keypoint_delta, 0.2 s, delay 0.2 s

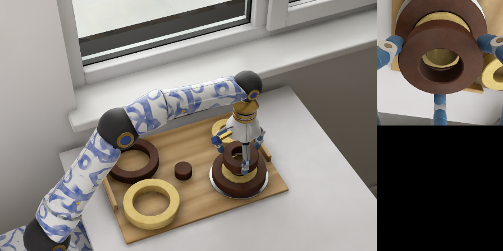R 132 1273 1112, 0 100 1, -12 -1 99, 92, tips 0 -54 147, 48 27 147, -46 27 147. Base. Camera 1379, -1 72 69, 100 1 0

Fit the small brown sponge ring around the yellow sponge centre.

R499504501499500515502501485t500504500i496497500m505497500 B500500500
